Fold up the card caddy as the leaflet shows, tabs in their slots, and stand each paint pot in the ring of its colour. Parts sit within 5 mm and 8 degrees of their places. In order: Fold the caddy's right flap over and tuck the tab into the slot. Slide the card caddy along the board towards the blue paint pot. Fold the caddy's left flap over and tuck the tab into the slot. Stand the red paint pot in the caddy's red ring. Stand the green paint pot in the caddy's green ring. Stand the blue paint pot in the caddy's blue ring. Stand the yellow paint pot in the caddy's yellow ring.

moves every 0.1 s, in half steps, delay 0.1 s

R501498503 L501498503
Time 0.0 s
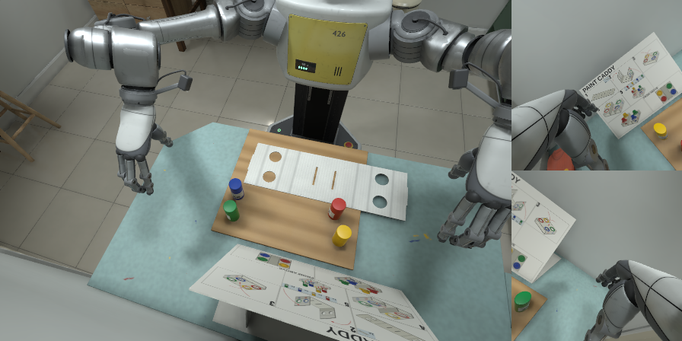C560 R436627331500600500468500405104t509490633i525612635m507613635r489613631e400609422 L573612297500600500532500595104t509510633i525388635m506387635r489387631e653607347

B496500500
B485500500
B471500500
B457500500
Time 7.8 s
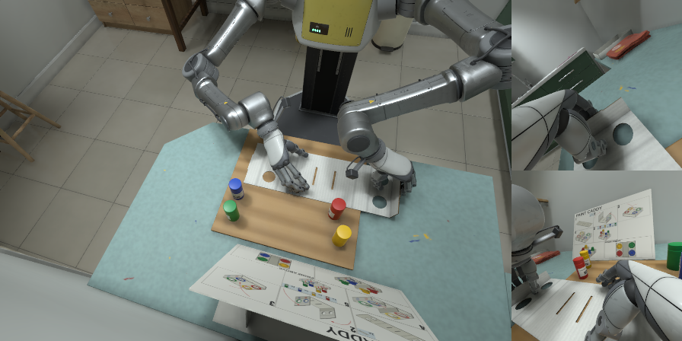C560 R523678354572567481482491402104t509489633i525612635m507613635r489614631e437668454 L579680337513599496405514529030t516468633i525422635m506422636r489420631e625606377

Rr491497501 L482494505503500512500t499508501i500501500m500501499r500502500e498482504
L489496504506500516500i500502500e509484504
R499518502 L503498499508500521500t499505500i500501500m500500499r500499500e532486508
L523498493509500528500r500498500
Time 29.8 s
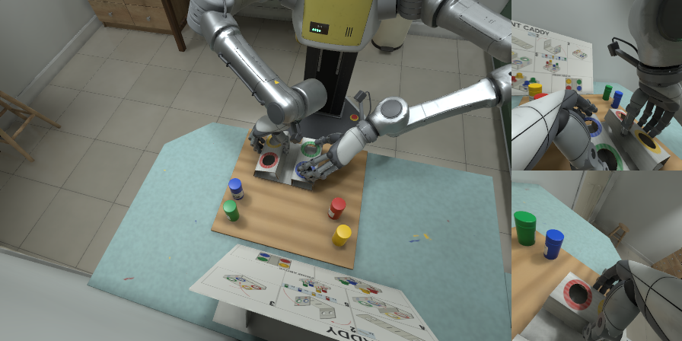C560 R499673369511599496405512530063t512509634i525588635m506588635r489587631e464596425 L526668360430566526543509590104t509510633i525389635m507388635r488386631e656617385

R493522501508500521500t501512500i500498500r499500500e548496482
R497520501504500515500t501510500i500499500e534502487
R497518501502500510500t500507500i500499500m500500501r501500500e525506489
R497520501503500508500t500506500i500499500
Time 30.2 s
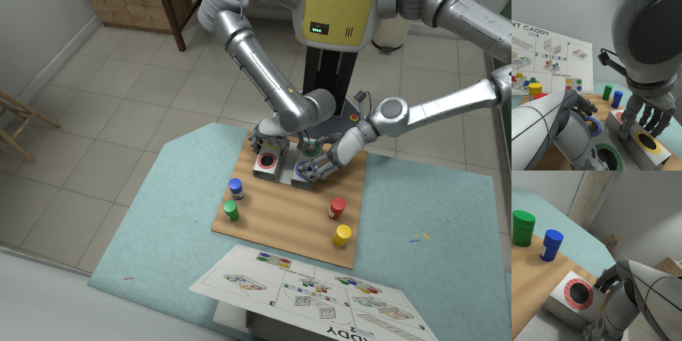C560 R497675369498600500405498531062t512509634i525587635m506588635r488587631e473594421 L526668360430566526543509590104t509509633i525389635m507388635r488386631e656618385

R497520501503500508500t500506500 Lr493507502
R499518502503500508500m500499499e527506490
R499516502504500506500t501507500r499500500e527500493
R499512502502500505500t501508500e523500493
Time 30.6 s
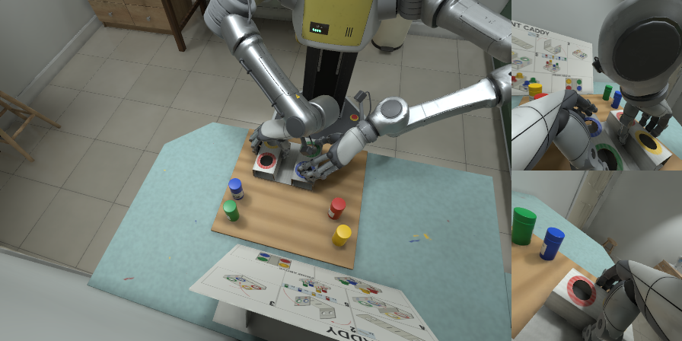C560 R497678369491600502405490530064t512508634i525588635m507588636r489588631e477595420 L526668360430566526542509590104t509510633i525389635m507388635r489386631e656617385

R497506501t501509500i500498500e512500497
R497502501t501509500 Lr493507502
R497498503t501507500i500497500m500498500
R495498502t500505500i500498500 Lr493508502
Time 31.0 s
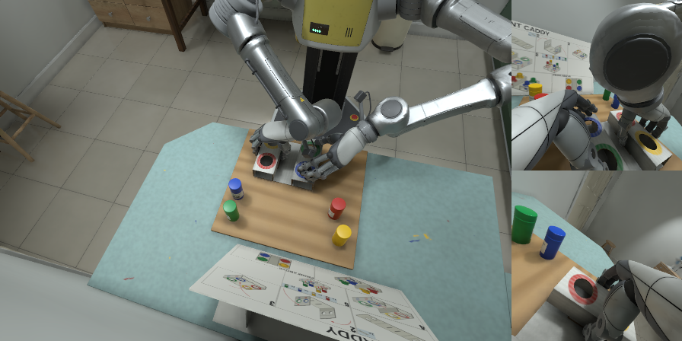C560 R497679369488599503406488530061t512510634i525588635m507588635r488589631e480594419 L526668360430566526542509590104t509510633i525389635m507388635r489386631e656617385

R495498502t500504500m500499500
R494500504i500499500
R494500504t501504500
Rt501504500
